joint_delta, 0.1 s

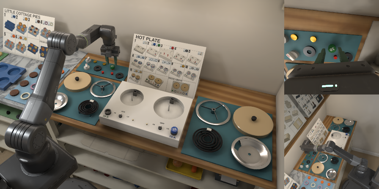R joints -21 68 35 0 77 -7, 759 194 58, 0 0 -100, 46 -89 0, 42. Torso joints 480. Base. Camera -101 -733 1019, 55 44 -71, 62 -79 -1

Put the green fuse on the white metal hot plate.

R500502503500495500500 B500500500
